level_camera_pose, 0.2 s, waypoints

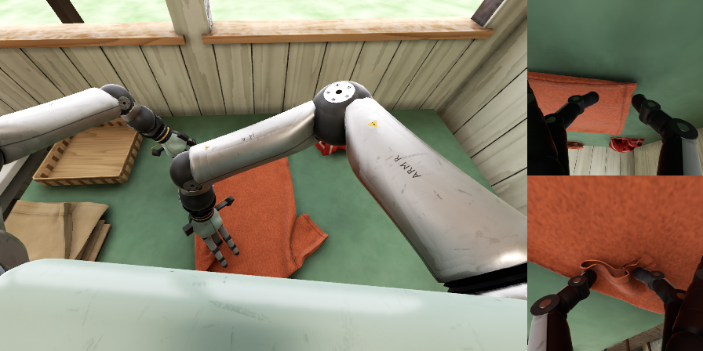R -169 630 182, -10 99 -12, 73 -1 -68, 45, tips 0 -32 145, 23 101 131, 0 30 146, -23 102 129. L -242 613 461, 49 87 3, -8 1 100, 40, tips 0 30 145, 23 -101 131, 0 -28 147, -23 -102 130. Base. Head 5 57. Camera 651, 0 84 54, 100 0 0
R458657295490599488573499432045t500500500i500500500m500500500r500500500 L439653365549587503492501600040t500500500i500500500m500500500r500500500 B500500500 E500500

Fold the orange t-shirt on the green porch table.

R458658295490599488573499432045t500499500i500503497r500501500 L440654365549587503492501600039t500499500i500497497r500498499 E500499
